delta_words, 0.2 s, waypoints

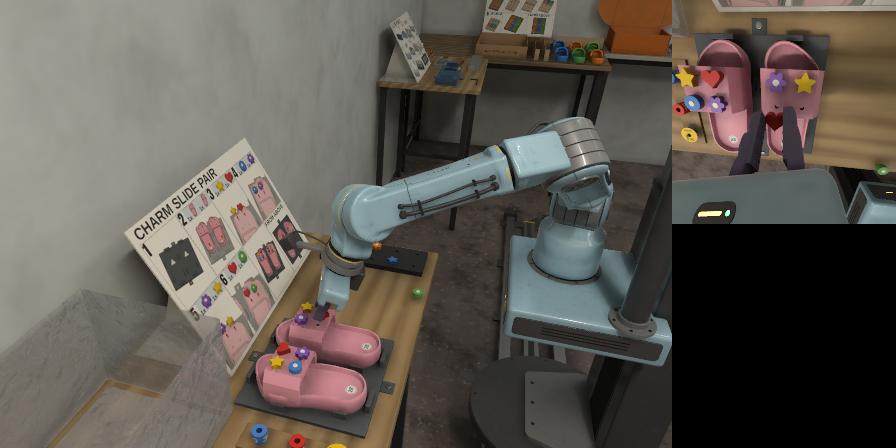R -25 566 702, -36 93 1, 6 1 100, 21. Base. Camera 673, 0 50 86, 100 0 0

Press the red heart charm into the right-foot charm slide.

R left 9 down 7 away 1 ccw 1 close 21 B500500500
